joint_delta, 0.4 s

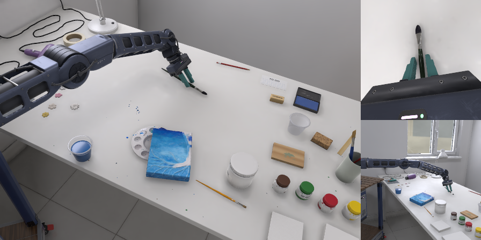R joints -35 84 -6 24 -35 68 105, 1095 393 769, 44 -44 -78, -81 -57 -14, 24. Camera 616 -593 1633, 29 63 -71, 94 -34 9

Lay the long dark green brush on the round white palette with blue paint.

R500501500498500500500476
